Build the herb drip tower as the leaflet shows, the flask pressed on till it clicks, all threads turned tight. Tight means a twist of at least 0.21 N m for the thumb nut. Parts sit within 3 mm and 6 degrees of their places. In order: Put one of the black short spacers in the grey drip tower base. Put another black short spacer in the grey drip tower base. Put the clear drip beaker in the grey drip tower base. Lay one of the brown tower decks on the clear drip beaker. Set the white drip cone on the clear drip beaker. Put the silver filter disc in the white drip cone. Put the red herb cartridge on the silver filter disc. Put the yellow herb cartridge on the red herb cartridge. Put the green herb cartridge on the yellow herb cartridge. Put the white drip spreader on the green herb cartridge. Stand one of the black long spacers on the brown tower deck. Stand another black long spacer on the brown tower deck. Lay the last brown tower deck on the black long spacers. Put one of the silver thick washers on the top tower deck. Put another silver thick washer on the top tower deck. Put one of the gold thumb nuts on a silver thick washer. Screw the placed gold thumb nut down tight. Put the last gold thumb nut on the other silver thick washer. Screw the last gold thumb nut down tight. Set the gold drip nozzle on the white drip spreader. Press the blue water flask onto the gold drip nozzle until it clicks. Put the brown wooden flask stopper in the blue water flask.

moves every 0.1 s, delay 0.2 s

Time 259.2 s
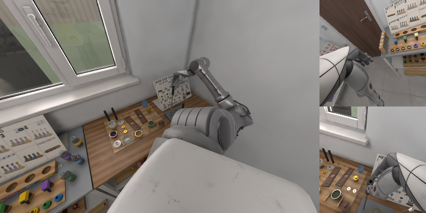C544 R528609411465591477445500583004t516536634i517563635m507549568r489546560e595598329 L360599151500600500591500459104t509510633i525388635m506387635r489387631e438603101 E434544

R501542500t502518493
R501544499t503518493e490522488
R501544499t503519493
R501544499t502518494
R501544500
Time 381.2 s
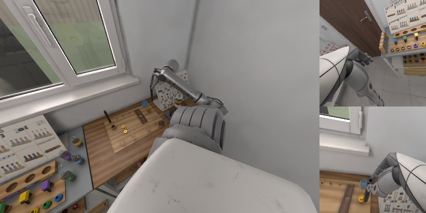C544 R493608419461591488469499595002t517538634i517565635m507549567r489547560e580599345 L360599151500600500591500459104t509510633i525388635m506387635r489387631e439603101 E434544

R552471509499495500500t501518493
R552471509500495500500t501518493
R552471509500495500500t501518494
R552471509500495499500t501518494
R551472509500495499500t501518493i503482493
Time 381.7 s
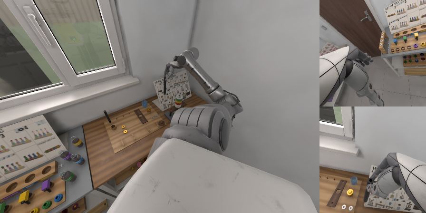C544 R519594424463591484459499591002t517539634i517566635m507549567r489547560e590588342 L360599151500600500591500459104t509510633i525388635m506387635r489387631e439603101 E434544

R551472509500494500500t501518493
R552472509500494500500t501518493
R550474508500495499500t501518494
R546477508500495499500t501518494
R537484506500495499500t501518494
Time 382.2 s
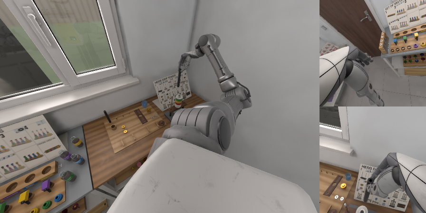C544 R546580429464591480450499587002t517538634i517565635m507549567r489547560e594577344 L360599151500600500591500459104t509510633i525388635m506387635r489387631e438603101 E434544

R526491504500496499500t501518494i503483494
R514496502t501519493
R505498500t501518493
Rt500518493
Rt500518493
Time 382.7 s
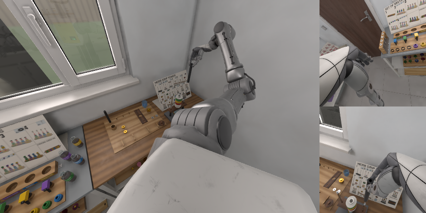C544 R560574432466591478445500583003t517538634i518565635m507549567r489547560e593570347 L360599151500600500591500459104t509510633i525388635m506387635r489387631e438603101 E434544

Rt500518494
Rt500518494
R500499498t500518494
Rt500518493
Rt500518493
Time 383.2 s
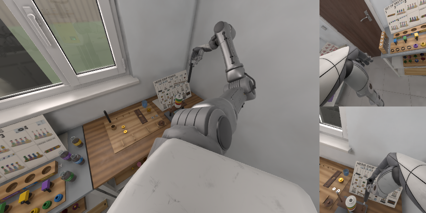C544 R560574432466592478445500584002t517538634i518565635m507549567r489547560e594570347 L360599151500600500591500459104t509510633i525388635m506387635r489387631e438603101 E434544

R500498498t500518493
Rt500518494
Rt500518494
R501504499500500501500t500518494
R501514498t500518493
R502522498501500502500t500518493
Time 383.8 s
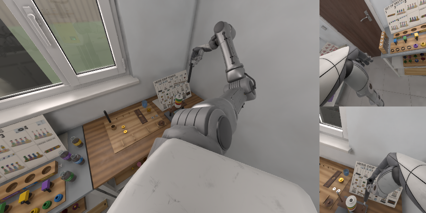C544 R560574431466592478445500584002t517538634i518565635m507549567r489547560e594571346 L360599151500600500591500459104t509510633i525388635m506387635r489387631e438603101 E434544

R503525498502500502500t500518493
R503522498t500518494
R501516498501500501500t500518494
R501510498t500518494
R501508498t500518493
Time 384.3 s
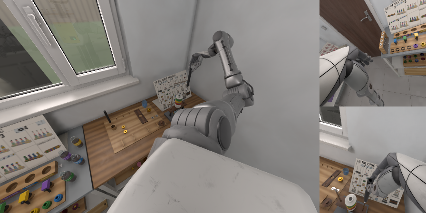C544 R560585431464591479445497584002t517538634i518565635m507549567r489547560e594579343 L360599151500600500591500459104t509510633i525388635m506387635r489387631e438603101 E434544

R500505499t500518493
R500502499t500518493
Rt500518494
Rt500518494
Rt500518494
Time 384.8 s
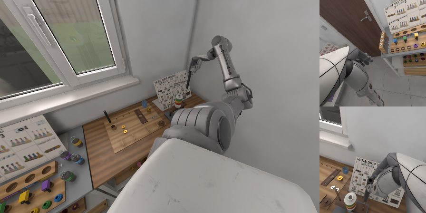C544 R560589431464591480445497583002t517538634i518566635m507549567r489547560e594580342 L360599151500600500591500459104t509510633i525388635m506387635r489387631e438603101 E434544

R500504499t500518493
R500514499t500518493
R500526499t500518493
R501535499t500518494i502482493
R501540499t500517494
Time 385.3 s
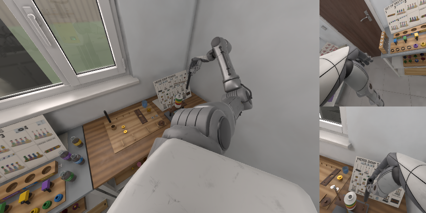C544 R560595431464591480445497583002t517538634i518566635m507549567r489547560e593583341 L360599151500600500591500459104t509510633i525388635m506387635r489387631e438603101 E434544

R501542499t501518494
R500542498t500518493
R500543498t500518493
R501541499t500518493
R501536499t500518494
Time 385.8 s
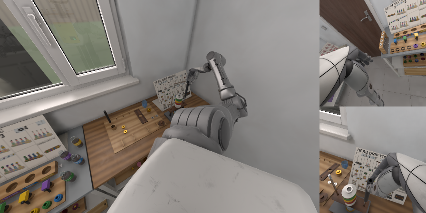C544 R560616431464591479445497583002t517538634i517565635m507549567r489547560e591594338 L360599151500600500591500459104t509510633i525388635m506387635r489387631e438603101 E434544

R501529499t500518494
R500521498t500518494
R501513498t500518493
Rt500518493
Rt500518494
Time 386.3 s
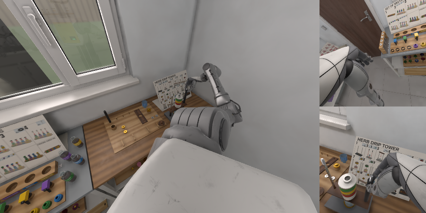C544 R560630431464591480445497583002t517538634i517565635m507549567r489547560e588600336 L360599151500600500591500459104t509510633i525388635m506387635r489387631e438603101 E434544

Rt500517494
Rt500517494
Rt500509497i502491497
Rt500501500i500500501
Rt500499500i500501500
hold
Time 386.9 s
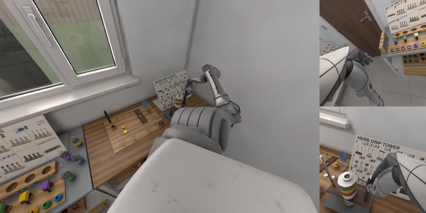C544 R561631431464591480445497583003t517538634i517567635m507549567r489547560e588600336 L360599151500600500591500459104t509510633i525388635m506387635r489387631e438603101 E434544

Rt500499500i500500499
Rt500499500
Rt499495500i500504500m500500501
Rt499491500i500508500m500500502r500498505
Rt499492500m500499508
Rt499495500i499503500m500499509r500499506
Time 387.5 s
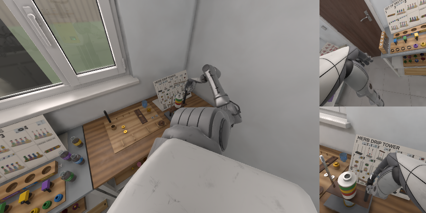C544 R561631431464591480445497583015t515530634i517574635m507548569r489546563e588600336 L360599151500600500591500459104t509510633i525388635m506387635r489387631e438603101 E434544

Ri500499500m499499508r500499506
Rm499500505r500499505
Rr500499504
hold
hold
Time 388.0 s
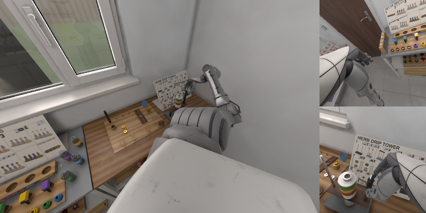C544 R561631431464591480445497583018t515527634i517575635m506547579r489544571e588600336 L360599151500600500591500459104t509510633i525388635m506387635r489387631e438603101 E434544

hold
R500493499m500500501
R500483499
R499472499
R497464499
R486465496
R470474492500501500500
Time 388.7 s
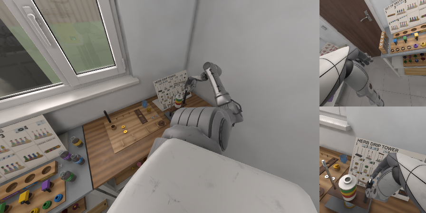C544 R560621431464591480445497584018t515527634i517575635m506547580r489544571e590596337 L360599151500600500591500459104t509510633i525388635m506387635r489387631e438603101 E434544

R456484489500502500500
R449490488500502500500
R446494487499502501500
R445497487499503501500
R446499487500504501500
